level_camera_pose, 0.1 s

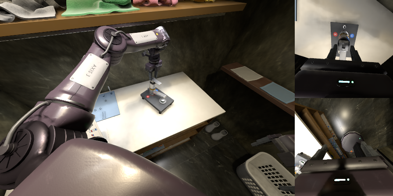R 407 393 42, 0 100 0, 3 0 -100, 110. L 41 452 577, 0 100 0, 74 0 68, 42. Base. Camera 687, 0 77 64, 100 0 0
R602598260500600500503500400110 L510613394500600500574500568042 B500500500

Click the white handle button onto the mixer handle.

L509611394500600500574500568031
